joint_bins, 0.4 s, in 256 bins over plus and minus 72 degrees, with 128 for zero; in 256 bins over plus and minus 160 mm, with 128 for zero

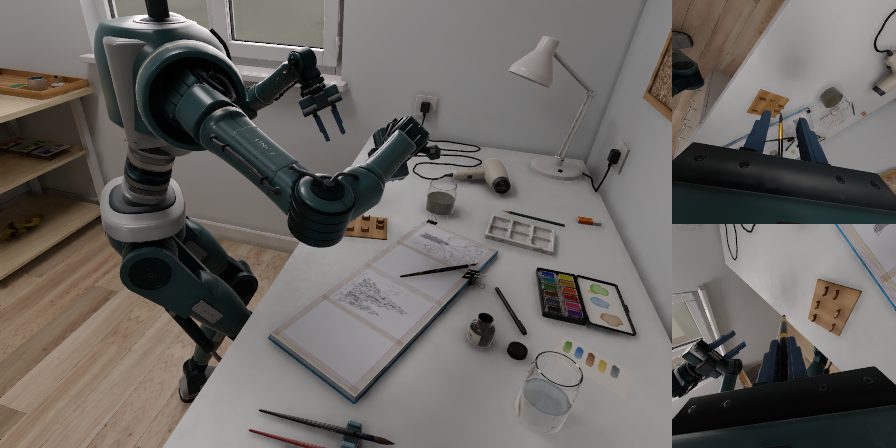R joints 49 64 -52 108 -71 59 35, 451 -174 947, 15 75 -65, -4 -65 -76, 11. L joints 44 28 -41 121 -126 96 141, 439 60 949, 31 -40 -86, 92 -12 38, 36. Torso joints 377. Base. Camera -29 -988 1368, 36 77 -53, 92 -40 3

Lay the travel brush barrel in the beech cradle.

125 128 128 127 131 125 126 0 124 107 125 117 118 119 137 84 128 128 128 128
